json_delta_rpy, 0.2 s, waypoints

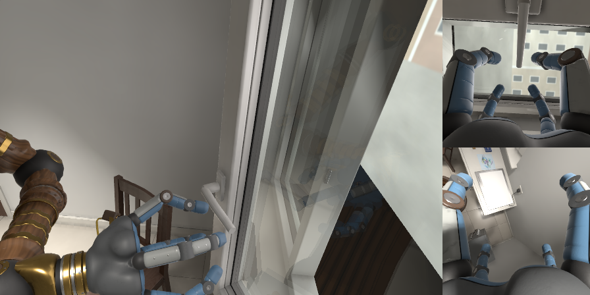R 494 -478 1650, 47 37 -80, 56 -83 -6, 195, tips 0 -110 179, 109 0 179, 0 109 179, -109 0 179. L 724 202 1462, 89 45 -3, -31 67 67, 84, tips 0 52 179, 52 0 179, 0 -52 179, -52 0 179. Camera 745 -100 1823, -2 86 -50, 100 7 7

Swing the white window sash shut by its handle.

{"right": {"position": {"x": 0.2, "y": -0.6, "z": -0.1}, "rotation": {"roll": -0.1, "pitch": 0.0, "yaw": 0.0}}, "left": {"position": {"x": -1.8, "y": 12.5, "z": 1.9}, "rotation": {"roll": 1.6, "pitch": 0.3, "yaw": 1.8}, "grip": 0.44, "index": {"index_x": 0.5, "index_y": 0.0, "index_z": 0.1}, "middle": {"middle_x": 0.0, "middle_y": -0.5, "middle_z": 0.1}, "ring": {"ring_x": -0.5, "ring_y": 0.0, "ring_z": 0.1}}}
